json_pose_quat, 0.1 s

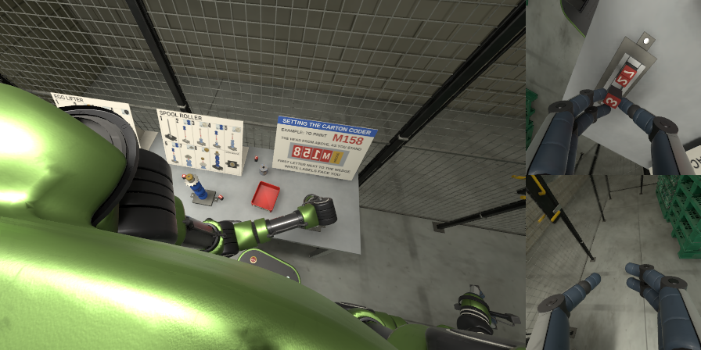R 337 -685 153, 40 -71 -58, -90 -42 -11, 35, tips 0 -26 146, 12 25 147, -12 26 147. L 391 -66 90, -4 -18 -98, 75 65 -15, 11, tips 0 14 145, 12 -17 147, -12 -10 145. Base. Head 26 63. Camera 89 25 952, 41 20 -89, 44 -90 0
{"right": {"position": [0.337, -0.685, 0.153], "rotation": [0.203, 0.736, -0.499, 0.411], "gripper": 0.035, "thumb": [0.000, -0.026, 0.146], "index": [0.012, 0.025, 0.147], "middle": [-0.012, 0.026, 0.147]}, "left": {"position": [0.391, -0.066, 0.090], "rotation": [0.021, 0.409, 0.908, -0.091], "gripper": 0.011, "thumb": [0.000, 0.014, 0.145], "index": [0.012, -0.017, 0.147], "middle": [-0.012, -0.010, 0.145]}, "base": [0.000, 0.000, 0.000], "head": [0.451, 1.098]}

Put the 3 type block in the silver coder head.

{"right": {"rotation": [0.204, 0.735, -0.498, 0.412]}, "left": {"position": [0.393, -0.069, 0.073], "rotation": [0.008, 0.432, 0.898, -0.087], "gripper": 0.000, "thumb": [0.000, 0.010, 0.143], "index": [0.012, -0.010, 0.145], "middle": [-0.012, -0.010, 0.146]}, "head": [0.449, 1.098]}
